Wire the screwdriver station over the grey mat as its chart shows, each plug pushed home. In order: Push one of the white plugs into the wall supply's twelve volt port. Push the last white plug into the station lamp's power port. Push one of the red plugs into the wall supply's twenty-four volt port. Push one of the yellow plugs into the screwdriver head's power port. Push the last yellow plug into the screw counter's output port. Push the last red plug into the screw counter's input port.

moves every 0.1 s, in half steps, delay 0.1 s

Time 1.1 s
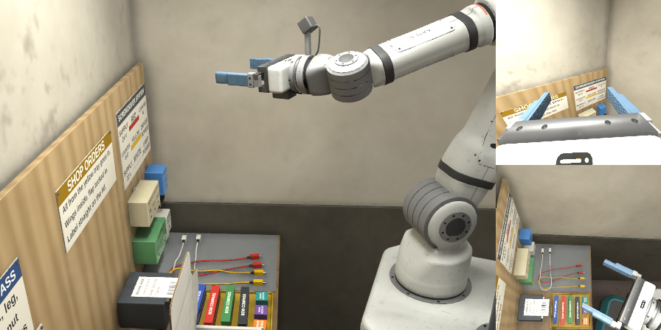C525 R493569506415507552552500585110e632546494

hold
B500500495
B500500483
B500500465
R500500503 B500500446
B500501429
R501500501 B499501416
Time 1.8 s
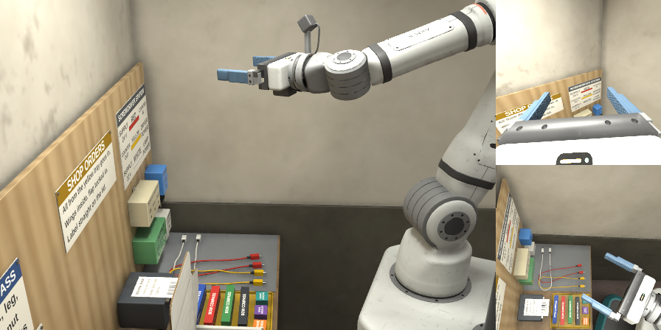C525 R496569515419507559559500581110e633546492

B499501407
R501500501 B500501404
B500502407
B500503415
B499503430
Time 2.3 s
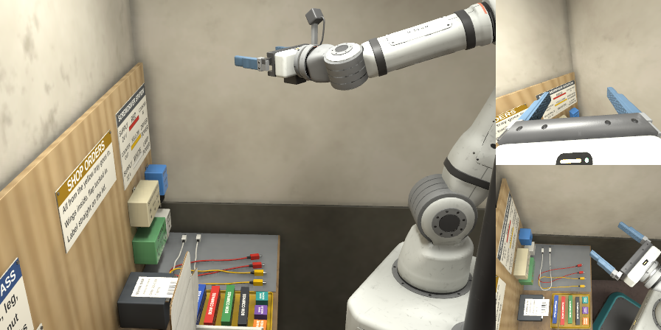C525 R507570541435507575576500565110e636546486

B500503448
R499500502
hold
R497500496
hold
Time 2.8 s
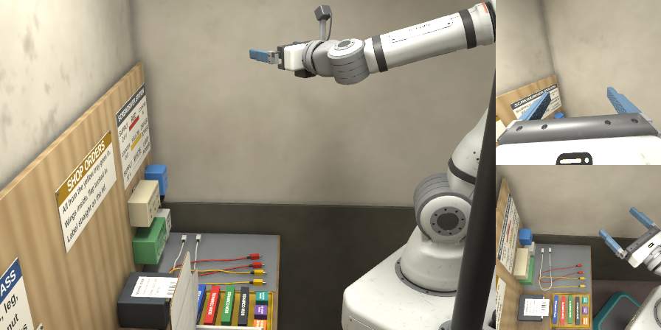C525 R514569550443506582582500557110e636546484

hold
R498500499
hold
hold
hold
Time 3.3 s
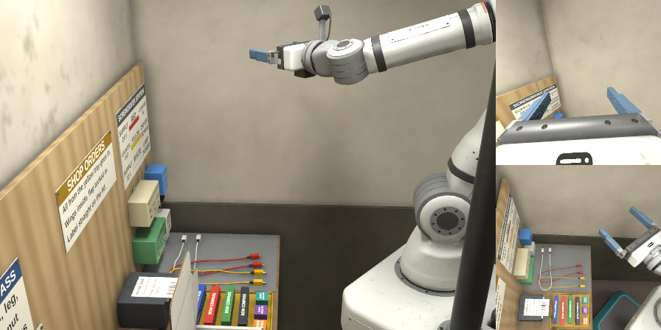C525 R514569550443506582582500557110e636546484

hold
R489534504497500492460 B500500500
R477570506495500484460
R464592514494502479460
R462598519493502479460
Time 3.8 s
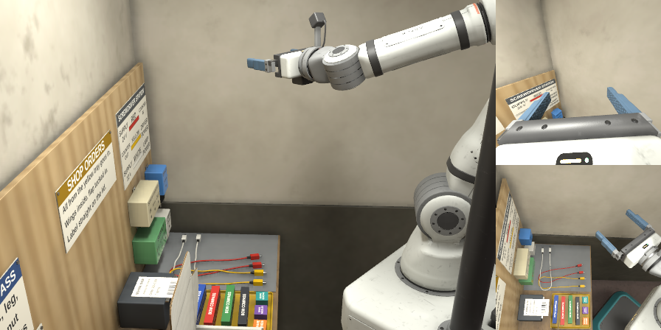C525 R510579552444513582582495557102e628543486

R460600523490502480460
R457600524490502480460
R455600523489502481460
R457598524489504486463
R459598524488504488500
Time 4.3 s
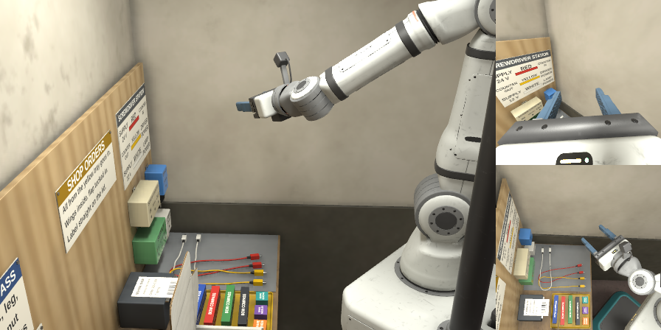C525 R499606558450530581581485556057e601538491

R459598524487504489500
R459598524487504491500
R457596524486504493500
R457598524487504496500
R457598524486504497500
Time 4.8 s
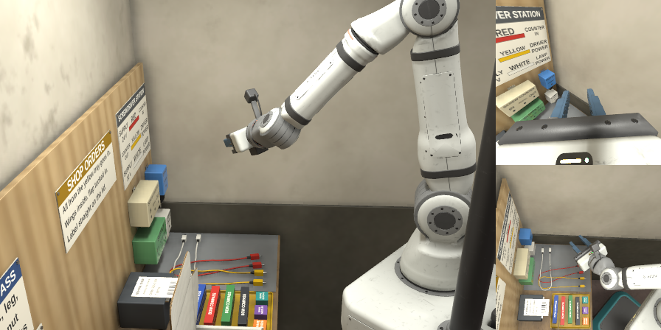C525 R487633565456544579582485555034e572542500

R459596524485504499500
R459596524487504500500
R459596524488504501500
R459596524488504501500
R459594524488504501500
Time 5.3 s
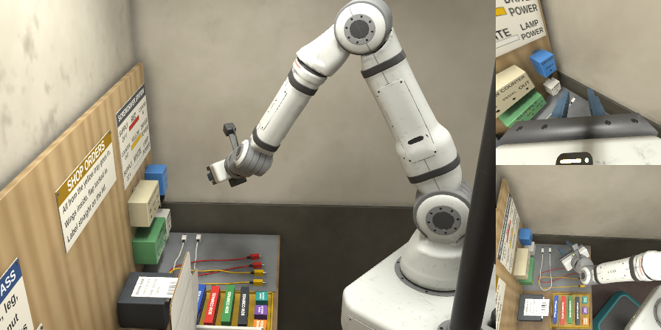C525 R476660571460553574585491552034e547554511

R457594524488506501500
R457596524490506502500
R459596524492504503500
R460594527493502501500
R460594527495502502500
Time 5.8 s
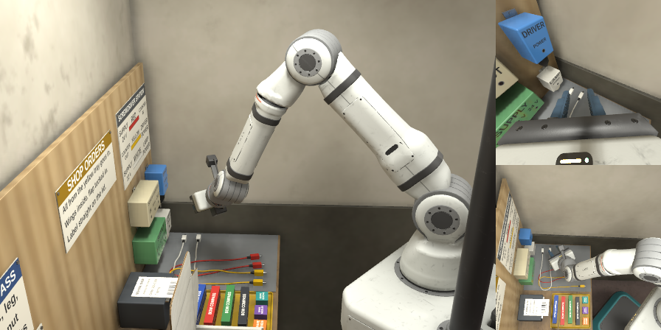C525 R464686578462560571587497549034e528573520

R461590525496502503500
R465580521496504503500
R476558517
R485538513
R495518506
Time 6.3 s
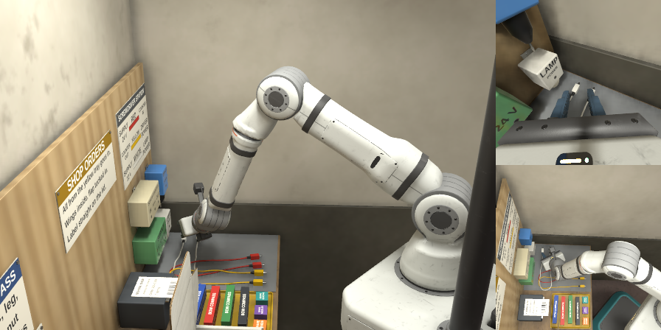C525 R455707585463561570588500547034e517590526

R498506504
R500500500
hold
hold
hold
R488502514499508502496
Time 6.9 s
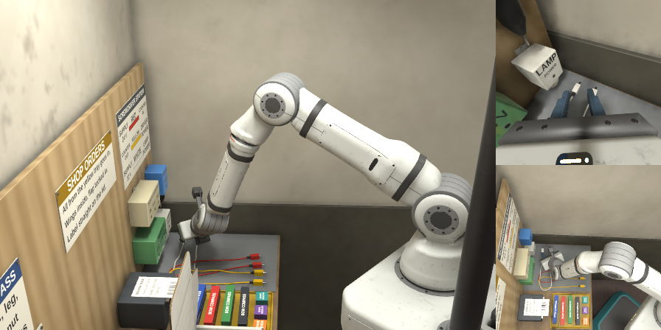C525 R455709585463561570588500547034e517591527

R478508527501516503500
R477518529504518502500
R484526523504514502500
R491524513504508502500
R496520507
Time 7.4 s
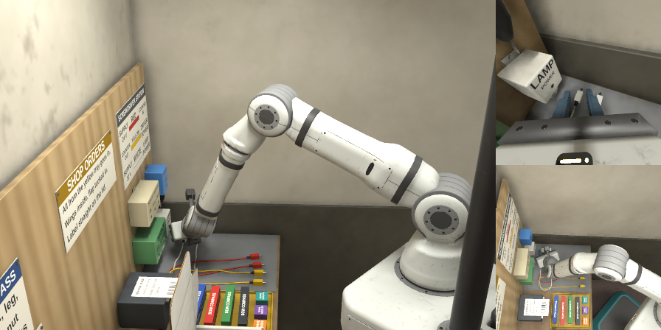C525 R450713591471560575593500536030e513601528

R499510502
hold
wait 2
R500500500500500500470
hold
hold
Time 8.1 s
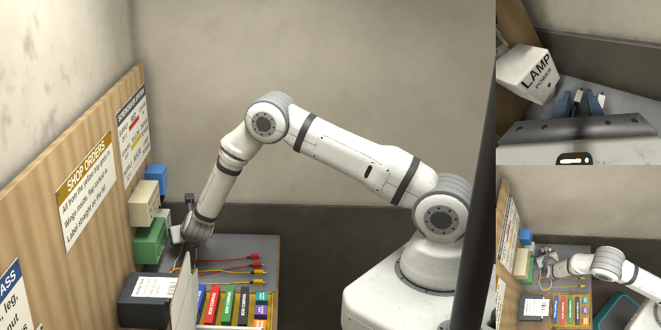C525 R450715592471559575594500535029e512602528

hold
hold
hold
hold
hold
R508474493496498498500
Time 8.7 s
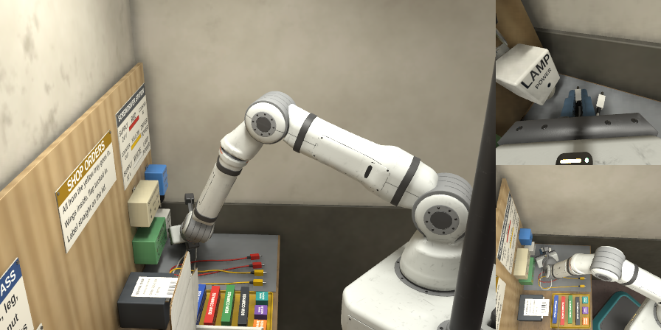C525 R450715592471559575594500535011e512602528

R518450482494496495500
R528444471486490487500
R530456466479484479500
R527466467474480476500
R525476468472476480500
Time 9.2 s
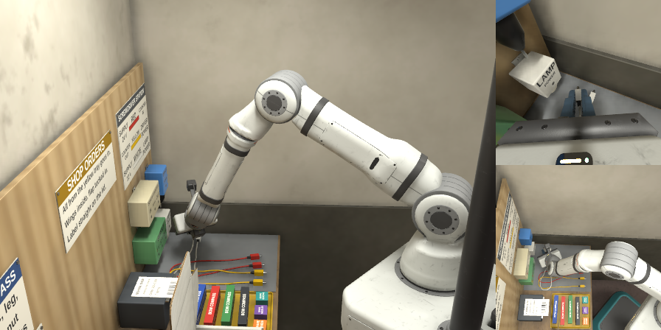C525 R455704585472571565590494544011e521585526

R519482469472474484500
R516486472475472488500
R512488475478468496500
R511490474479466503500
R511490474483464507500
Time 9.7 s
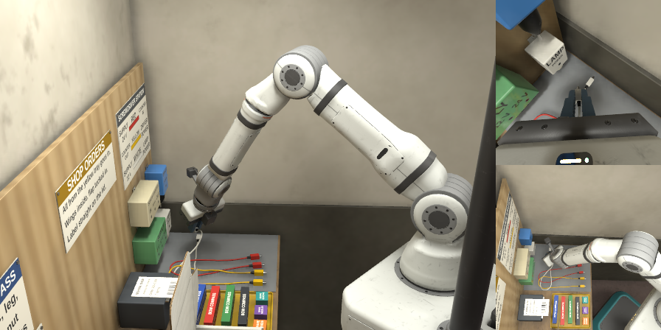C525 R460700578466586539574498567011e530575529

R509490473486462511500
R508492470487464514500
R508494470488464516500
R506494470495466520500
R505494467500468522500
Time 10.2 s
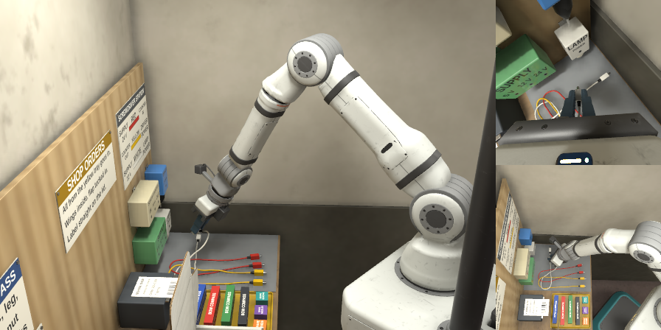C525 R462698570447584514546515587011e537571533

R500494464508470524500
R496496462514472525500
R489498459521474526500
R480500455523476525500
R468502456523478522500
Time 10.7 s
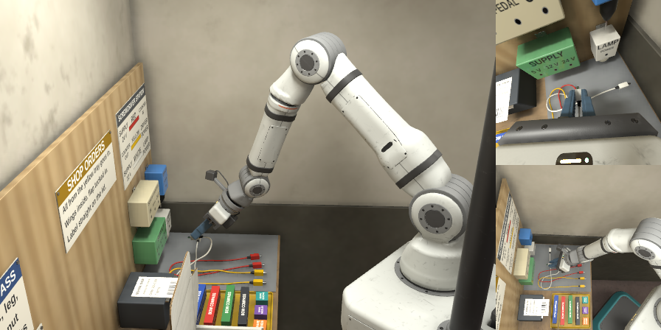C525 R461696560427568507519511598011e535573534

R459506462520480519500
R459506475512488512500
R468502489505496507500
R482500496
R494500499
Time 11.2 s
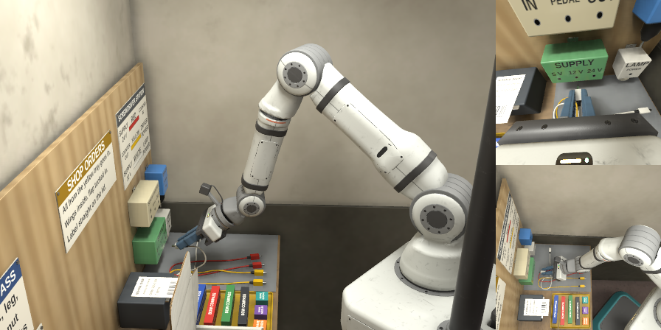C525 R451697553419558506507500600011e529578532

hold
hold
hold
R491500500
R484498501
R480500499
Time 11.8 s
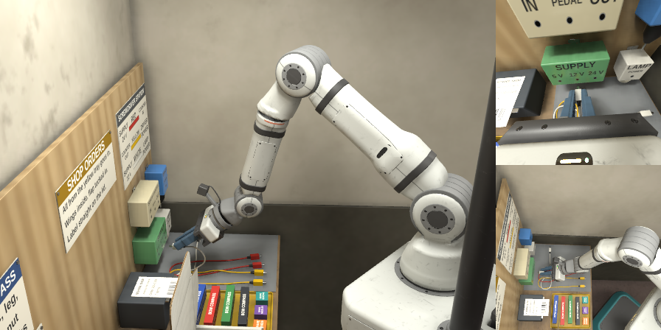C525 R449697553418558506507500600011e529578531

R480500499
R482500500
R486500502
R487500500
R484500501
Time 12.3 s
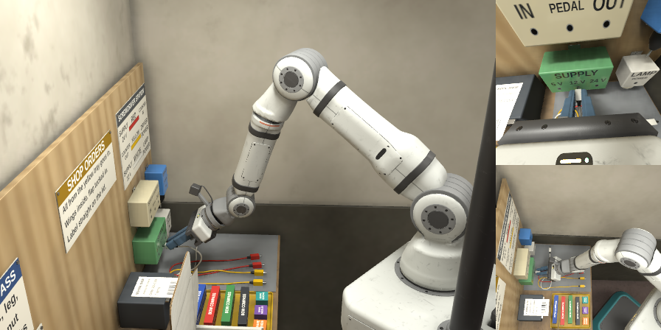C525 R445697553419558506507500600011e527579531

R481500502502498501500
R478500500
R475500501
R478500500
R477500502
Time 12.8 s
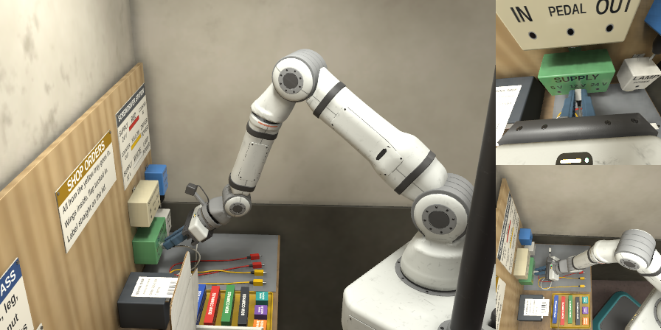C525 R444697553419559506507500600011e527580530

R478500500
R487500500
R496500500
R500500500
hold
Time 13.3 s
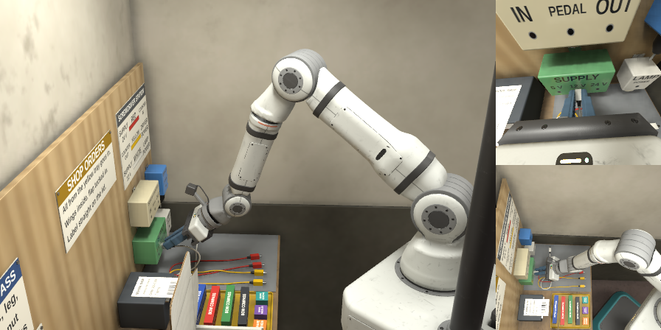C525 R444697553419558506507499600011e527580531

R500500500
hold
hold
R500500500500500500519
hold
hold
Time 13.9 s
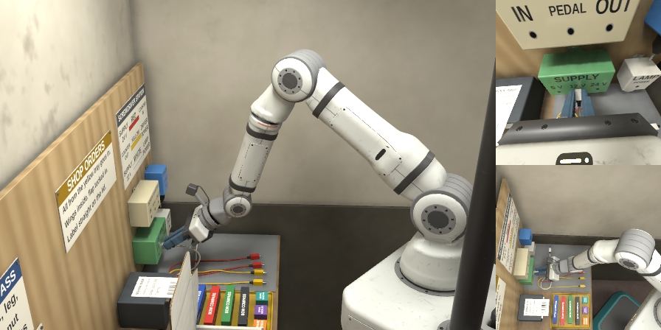C525 R444697553419558506506500600019e527580531

hold
hold
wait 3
R516488499500500500504
R530476499498502499500
R536474509491510491500
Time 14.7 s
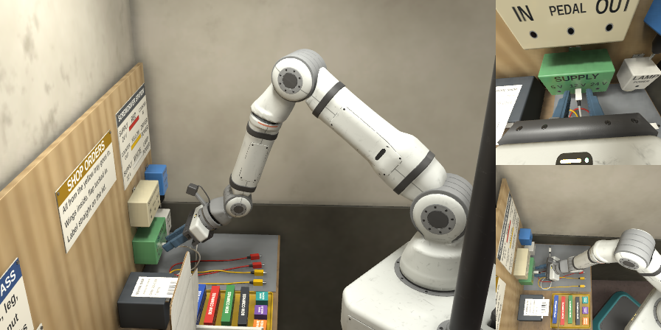C525 R446696553419558506507500600034e529577530

R534484517482518482500
R524494523477524475500
R517502524476530472500
R513506524478534472500
R511508519483536472500
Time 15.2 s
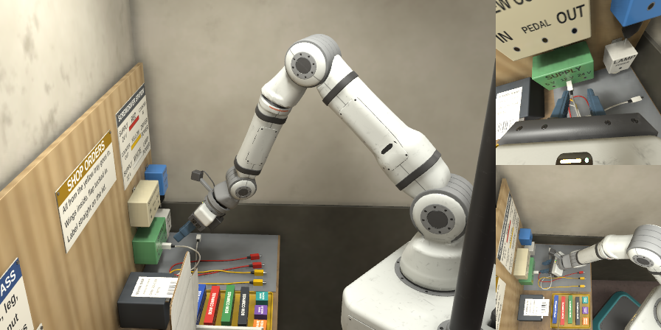C525 R453693558433573509529514595034e534571528

R509506518490540475500
R508504515495544478500
R508504515499546479500
R506504514503546481500
R505504516508546484500
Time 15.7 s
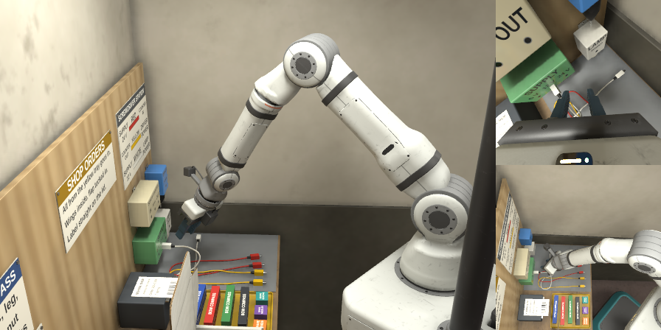C525 R455695563457587525566511575034e531571523

R507504517512546488500
R507504517517546493500
R507502517521544497500
R507504517524542501500
R505502518527540504500
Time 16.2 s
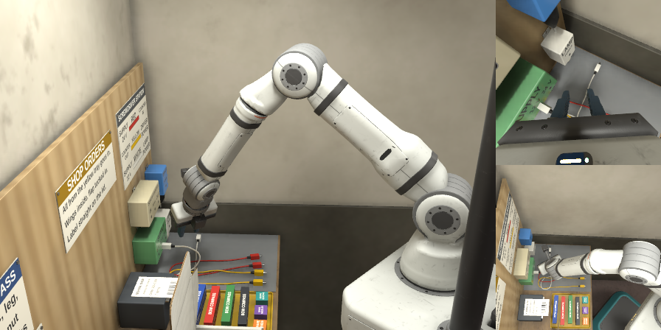C525 R457696567480583551591497542034e524576517

R508504520530540506500
R507506521531538509500
R508508524530534511500
R511510528529530510500
R508510524521522508500
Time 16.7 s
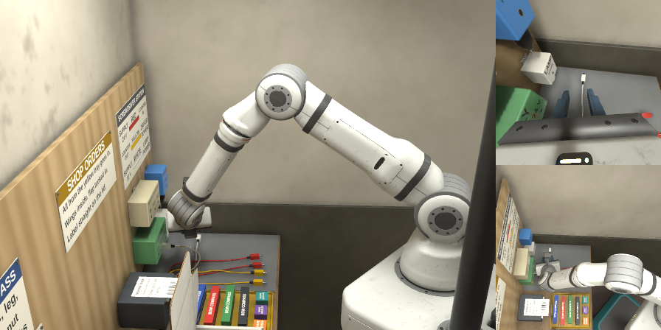C525 R459698573497565576600497507034e515587514

R507510517512512503500
R506506510
R502502505502502501500
hold
hold
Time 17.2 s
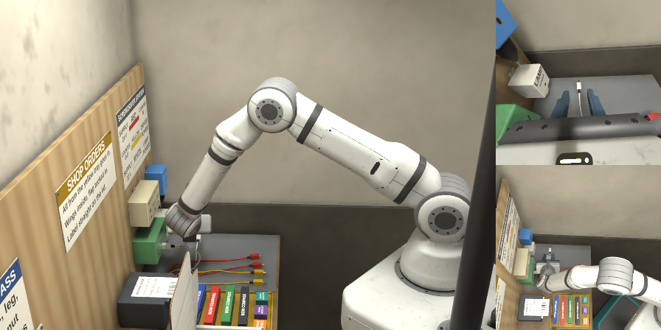C525 R460700577502559581600500498034e513591515

hold
R501504525500500500489
R502510550
R502526559498502499500
R501540552
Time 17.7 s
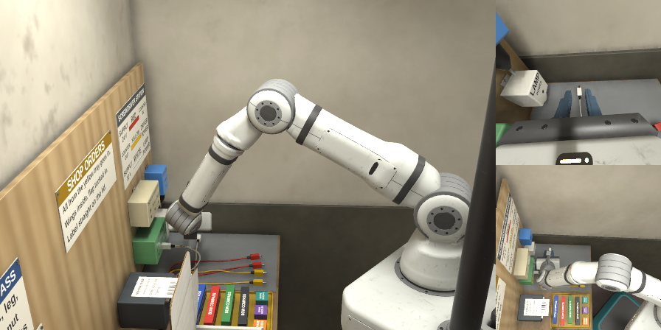C525 R460702585502559581600500497023e513594520

R501552538
R501556525
R500546513
R500530504
R501514503
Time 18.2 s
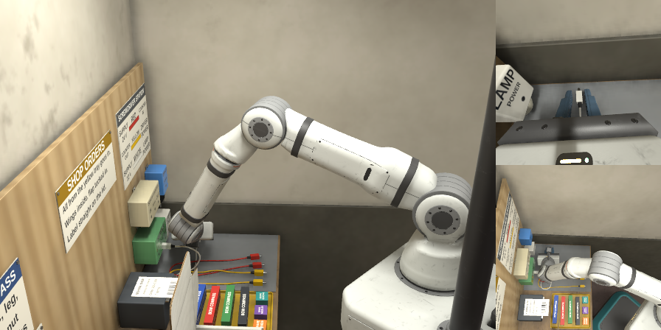C525 R460715592503559581600500497023e510605525

R502504501
hold
hold
R500498500500502500477
hold
hold
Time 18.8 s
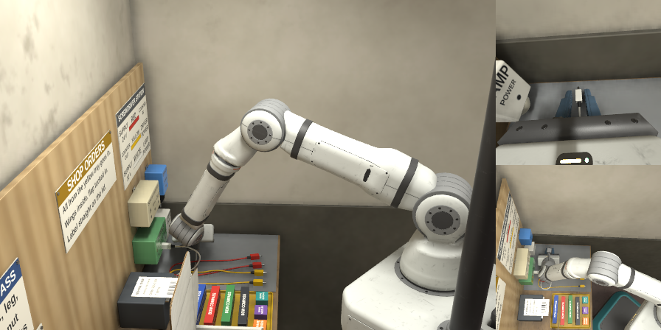C525 R461715592503559581600500496020e510605525

hold
hold
hold
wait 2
R501474498498498499500
R500452496495494497500
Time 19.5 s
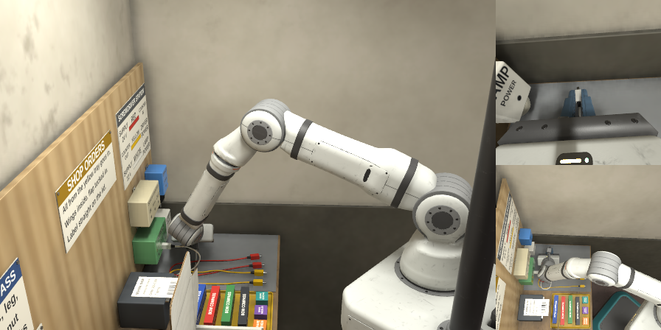C525 R461715592503559580600499496011e510604525

R500454496485486495500
R500474496474476489500
R499484497469468487500
R497488496470464489500
R498490495472462493500
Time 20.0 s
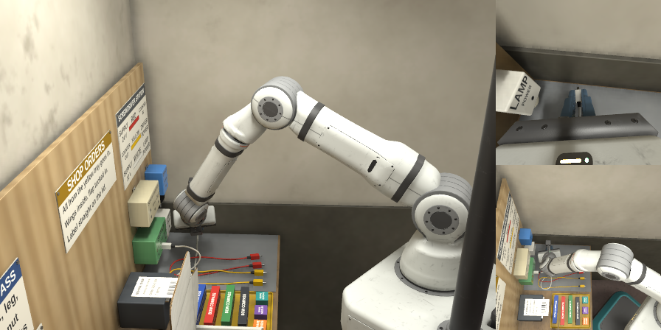C525 R460706591493574567598493518011e519590528

R498492495475460497500
R498494495479458498500
R498494495481456502500
R496494494484454505500
R497496492488454507500
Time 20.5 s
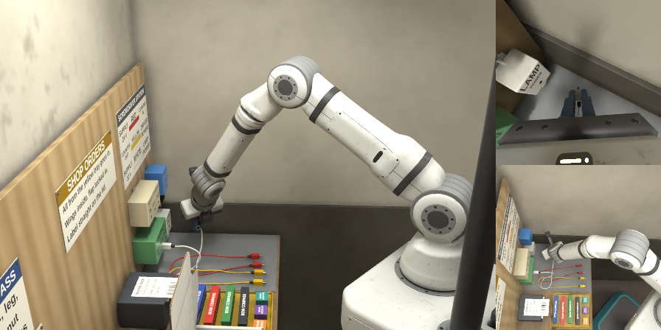C525 R460704589473585544583498555011e527582534

R496494494493454510500
R495496493497456512500
R495498493497456514500
R492498494500456518500
R491496496504456520500
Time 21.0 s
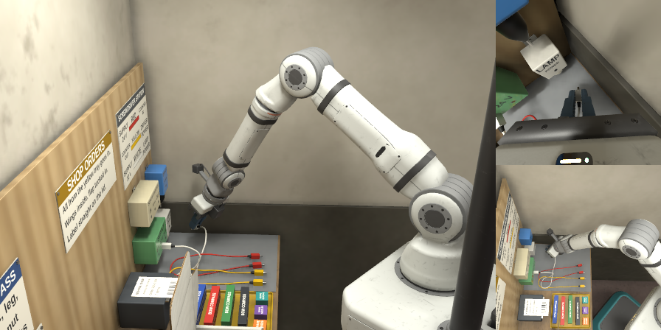C525 R458703588449583523553508584011e533581541

R490496497508458524500
R488498497512462526500
R487498498515466528500
R484498497516468526500
R483498498517474524500
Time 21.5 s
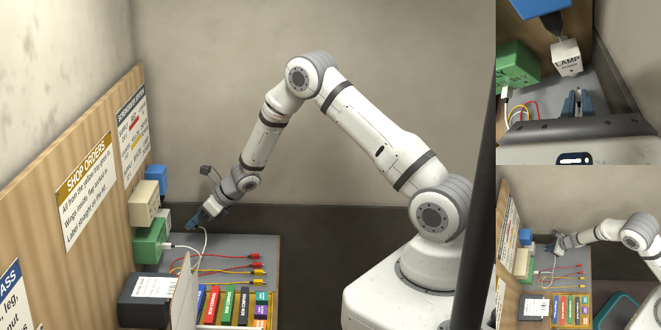C525 R455703587426567509518506598011e535586549

R479498498513484515500
R477498497505494507500
R483498498
R493500501
hold
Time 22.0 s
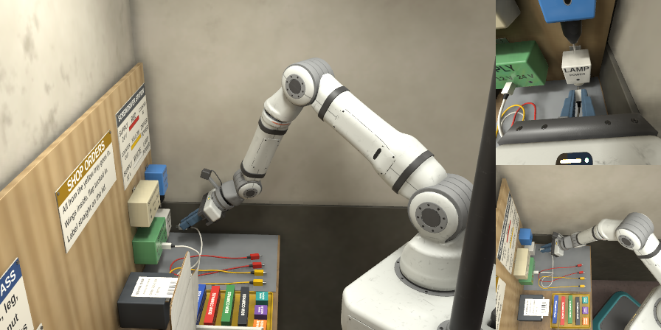C525 R450702586419559506507500600011e534589550

R500500500500498500500
hold
hold
hold
R494498499502500501500
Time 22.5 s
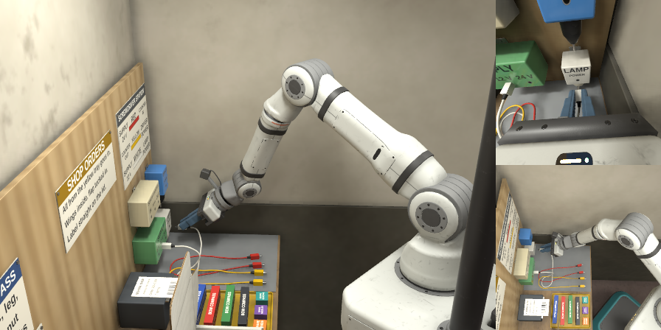C525 R450703587419559505506500600011e534589551

R488498501
R484498501
R481498502
R482498500
R487500500
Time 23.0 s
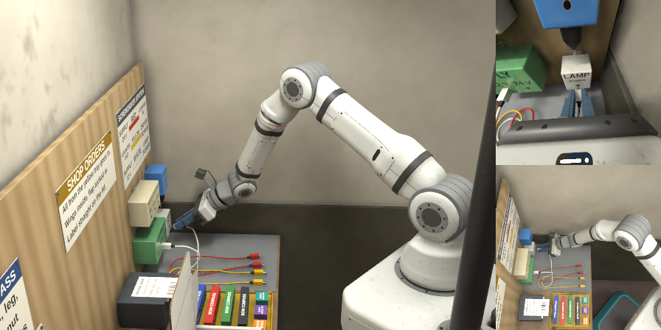C525 R446702587419558505506500600011e532591550

R488500501
R485500499500498500500
R482500500
R482500500
R480500499
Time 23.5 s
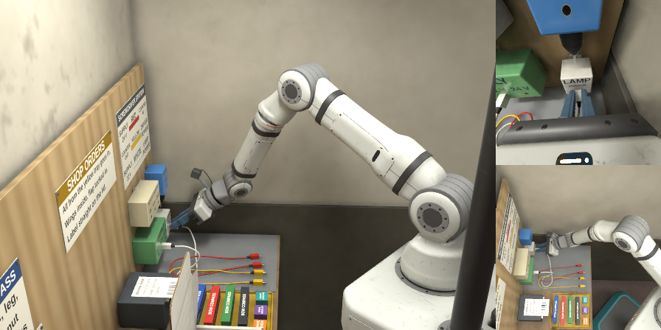C525 R443702587419559505506500600011e531592549

R479500501
R478500500
R480500499
R489500499
R498500499
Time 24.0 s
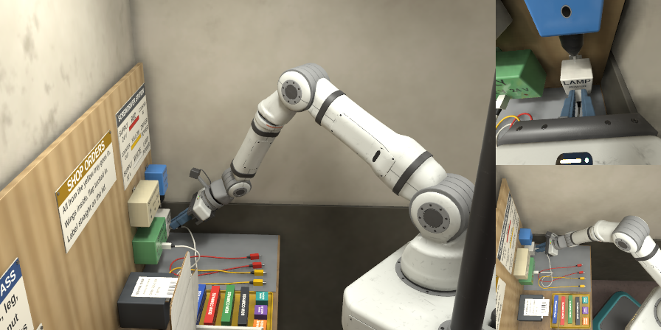C525 R443702587420559505506500600011e531592549

R501500498
R503500499
hold
hold
R503500499500500500519
hold
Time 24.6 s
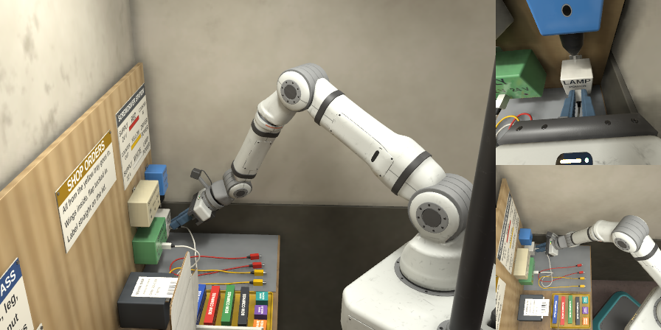C525 R443702587419558505506499600011e531592550

hold
hold
hold
hold
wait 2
R514486498500500500504
